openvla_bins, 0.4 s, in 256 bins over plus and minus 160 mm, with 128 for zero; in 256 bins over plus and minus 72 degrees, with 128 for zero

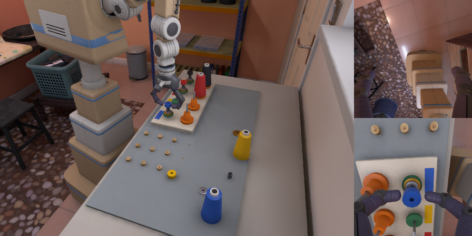R -36 -42 963, 0 80 60, -91 -25 33, 35, tips 0 -26 130, 0 26 130. L -287 -620 1530, 0 80 60, 82 34 -46, 126, tips 0 75 146, 0 -74 147. Base. Camera 1480, 0 -80 -60

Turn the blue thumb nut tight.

129 128 127 128 62 78 71 128 128 128 128 128 128 128 128 128 128 128 128 255 128 128 128 128 128 128 128 128 128
